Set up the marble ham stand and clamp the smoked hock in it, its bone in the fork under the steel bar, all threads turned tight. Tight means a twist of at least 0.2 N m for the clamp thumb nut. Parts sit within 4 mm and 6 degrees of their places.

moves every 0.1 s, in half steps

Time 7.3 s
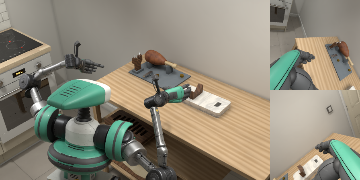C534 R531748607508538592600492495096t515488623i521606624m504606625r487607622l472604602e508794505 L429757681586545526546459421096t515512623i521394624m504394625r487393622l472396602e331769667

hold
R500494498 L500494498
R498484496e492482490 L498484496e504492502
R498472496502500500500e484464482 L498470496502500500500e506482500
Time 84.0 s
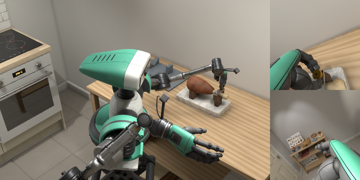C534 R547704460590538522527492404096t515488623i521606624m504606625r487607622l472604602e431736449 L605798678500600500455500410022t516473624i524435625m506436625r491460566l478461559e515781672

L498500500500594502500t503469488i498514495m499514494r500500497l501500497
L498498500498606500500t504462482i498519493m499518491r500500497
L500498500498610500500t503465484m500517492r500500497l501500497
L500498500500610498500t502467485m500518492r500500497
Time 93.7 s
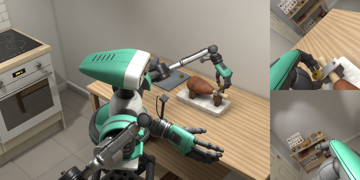C534 R547704461590538522527492404096t515488623i521606624m504606625r487607622l472604602e430736449 L605798678499600500434500575025t515473624i524434625m506433625r491460558l478460553e514770679

L498496500500408500500i500498500m500498500
L498494500500406498500r500500501
L500496498500406498500t500501500r500500503l500500502
L502498496500406500500i500499500r500500504
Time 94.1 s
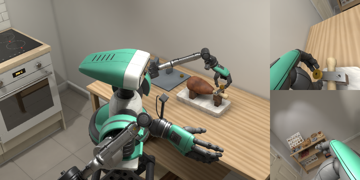C534 R546704461590538522527492404096t515488623i521606624m504606625r487607622l472604602e430736449 L604798678500600500401499515029t515475624i524431625m506431625r491460560l478460553e500770686

L502500498500404500500m500499500r500501503l500500504
L502500500498404498500r500500502
L500500500498404498500r500500502l500500503
L500502500500404500500
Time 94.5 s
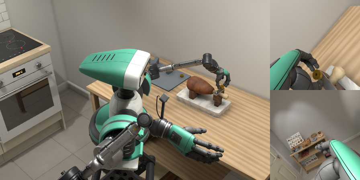C534 R546704461590538522527492404096t515488623i521606624m504606625r487607622l472604602e430736449 L605798678500600500411500454030t515475624i524430625m506430625r491460563l478461557e503772684

L500504500500404502500r499500502l500500502
L500504498500412502500r499499502l501500502
L500502498500444502500l501500501
L500500498
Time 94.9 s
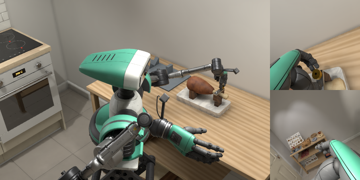C534 R547704460590538522527492404096t515488623i521606624m504606625r487607622l472604602e430736449 L605798678501600500460500408030t515476624i524430625m506430625r490460566l479461560e515777675

hold
hold
hold
hold
